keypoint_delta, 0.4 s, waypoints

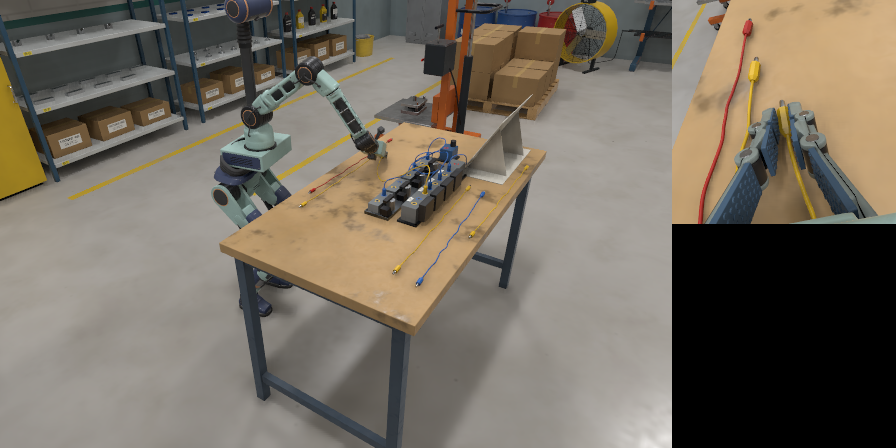R 195 916 2063, 33 55 76, 92 0 -40, 13. Base. Camera 944, -1 53 85, 100 2 0

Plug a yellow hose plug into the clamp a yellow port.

R542443504442551461421551484 B500500500
